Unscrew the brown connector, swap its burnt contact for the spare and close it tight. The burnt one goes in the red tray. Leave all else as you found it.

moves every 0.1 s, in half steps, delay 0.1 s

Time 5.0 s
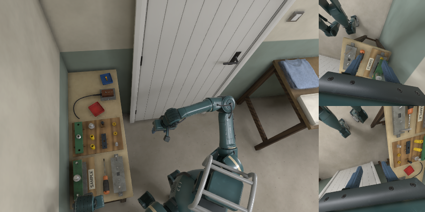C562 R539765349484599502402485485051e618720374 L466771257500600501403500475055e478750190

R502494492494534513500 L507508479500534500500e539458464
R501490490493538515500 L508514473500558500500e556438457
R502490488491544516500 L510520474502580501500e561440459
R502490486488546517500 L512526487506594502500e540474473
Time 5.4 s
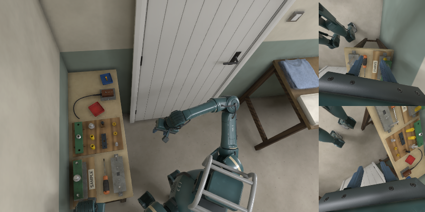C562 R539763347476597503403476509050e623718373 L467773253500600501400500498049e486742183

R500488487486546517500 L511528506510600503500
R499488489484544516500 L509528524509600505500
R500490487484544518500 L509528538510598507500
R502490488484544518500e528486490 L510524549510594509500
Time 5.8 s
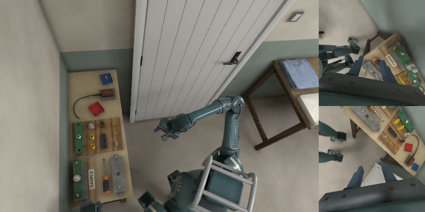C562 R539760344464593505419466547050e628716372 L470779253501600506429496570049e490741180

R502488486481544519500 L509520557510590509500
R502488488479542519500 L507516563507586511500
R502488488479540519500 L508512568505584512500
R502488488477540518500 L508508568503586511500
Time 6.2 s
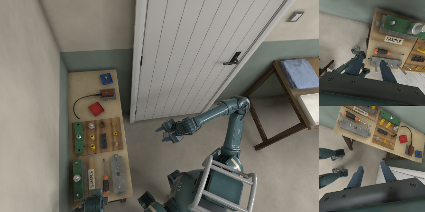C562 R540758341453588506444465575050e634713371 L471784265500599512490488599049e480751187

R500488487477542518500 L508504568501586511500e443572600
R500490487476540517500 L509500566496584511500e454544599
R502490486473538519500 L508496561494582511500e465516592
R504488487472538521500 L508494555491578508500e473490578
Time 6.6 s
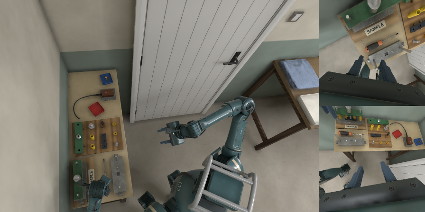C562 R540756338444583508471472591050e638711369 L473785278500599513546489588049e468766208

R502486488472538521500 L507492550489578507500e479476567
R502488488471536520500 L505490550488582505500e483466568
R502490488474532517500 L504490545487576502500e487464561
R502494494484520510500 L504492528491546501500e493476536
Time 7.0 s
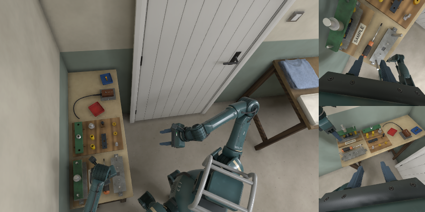C562 R540753335433574509505492600050e643710367 L474783291500600503592499539049e463762224

L502498507498516499500e498492508
R499500497
hold
R500500500 L496508499502498501496
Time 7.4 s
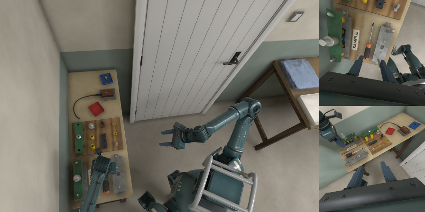C562 R540752334431572510514500599050e644709366 L475782295500600499598500519049e462758228

L485538493502500501500e502500473
L476568488e506506460
L478584489e507516464
L487588494
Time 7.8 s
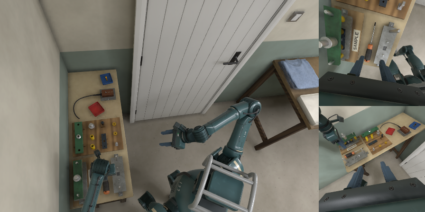C562 R540752334431572510514500599050e644709366 L472790294500600500598500519045e463759223

L496588499
L500590500
L501590498
L501584498
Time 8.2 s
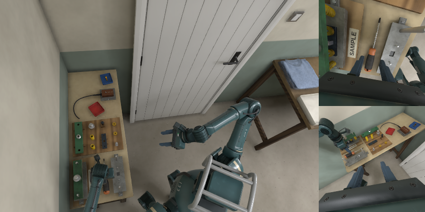C562 R540752334431572510514500599050e644710366 L470809293500600500598500519045e464765219

L500566500
L500544500
L500520500
L500506500
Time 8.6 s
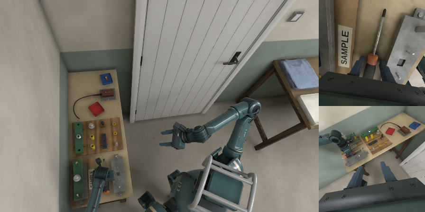C562 R540752334431572510514500599050e644710366 L470823293500600500598500519045e464769218

hold
hold
L500498500500500500460
L500498500500500500460
L500500500500500500460
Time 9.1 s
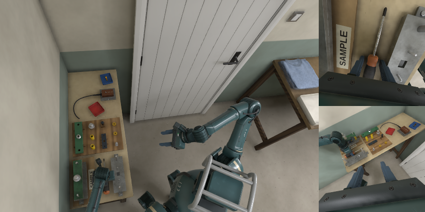C562 R540752334431572510514500599050e644710366 L470825293500600500598500519040e464769218

hold
hold
hold
L500494500
L500474500
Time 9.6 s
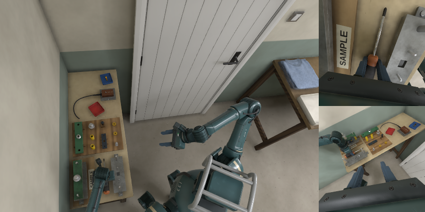C562 R540752334431572510514500599050e644710366 L470825293500600500598500519027e464769218

L499446502
L499416502
L500394500e496470507
L500386500e494466511
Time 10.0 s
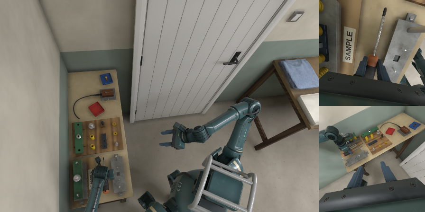C562 R540752334431572510514500599050e644710366 L470814293500600500598500519027e464766219

L503390503e493466523
L511402512497492495500
L526416523495482488500
L548436540494468479500e493468561
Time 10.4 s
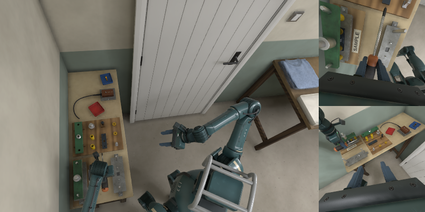C562 R540752334431572510514500599050e644710366 L471790294501600500598499522027e463759223

L564456556490456472500e497456564
L579470569484446465500e500462573
L588480574478440464500e504478581
L591482577474440464500
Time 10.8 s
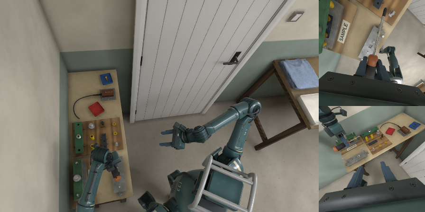C562 R540752334431572510514500599050e644710366 L485779305522597496584483551027e462751238

L591480577470442463500
L589480576465444464500
L589480576460446466500e523496581
L587478576458448468500e526504577
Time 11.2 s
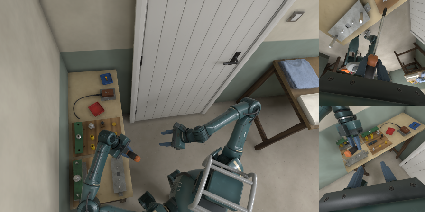C562 R540752334431572510514500599050e644710366 L504775322551585490549481585027e464751257

L581478570459456470500
L546488542474474481500
L515496513
hold
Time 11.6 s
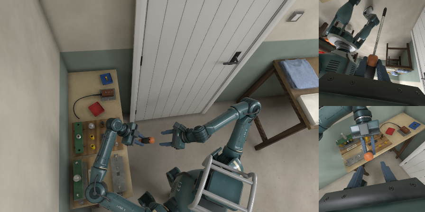C562 R540752335431572510514500599050e644710366 L520771336570570487518500598027e470752272

hold
hold
hold
L498500499 B502499500
B509497500
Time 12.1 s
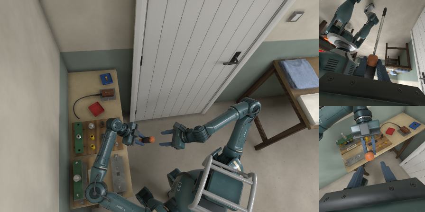C562 R540752334431572510514500599050e644710366 L520771336571570488518500598027e470752271

B520495501
B530492502
B539489502
B547487502
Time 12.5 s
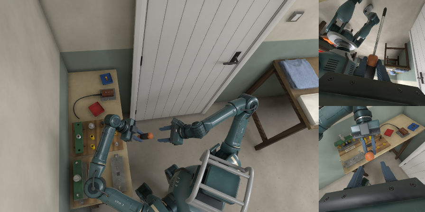C562 R537752341431572510513500599050e641710373 L517771343570570488517499598027e466752278

B553486502
B558484503
B562483503
B565482503
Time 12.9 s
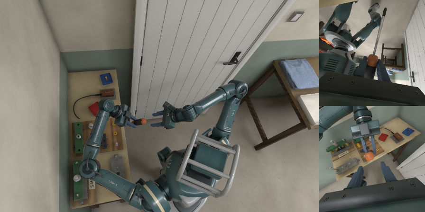C562 R527752363431572509513500599050e631710395 L507771364571570488517500599027e457752299

B565482503
B564483503
B562483503
B558484503
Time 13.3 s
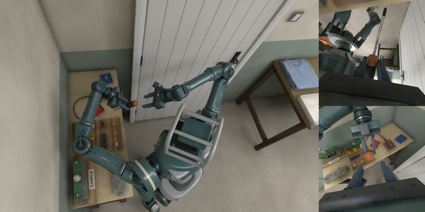C562 R515752389431572508512500599050e618710423 L495771390571570489516500599027e445752325

B553485502
B547487502
B539490502
B530492502
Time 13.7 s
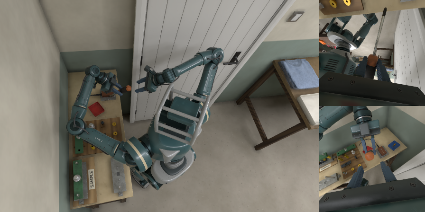C562 R505752412431572508511500599050e608710446 L484771412571570489515500599027e436752347

B520494501
B510497500
hold
hold
